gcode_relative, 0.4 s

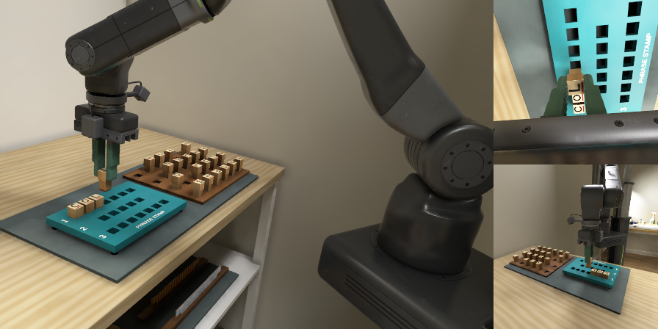R 467 428 96, 0 0 -100, -84 -54 0, 19. Base. Camera -258 613 403, 77 -54 -34, -53 -84 13

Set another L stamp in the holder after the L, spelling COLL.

G91 G1 X0.4 Y-0.5 Z-26.5 A0.0 B0.0 C0.0 S0.0
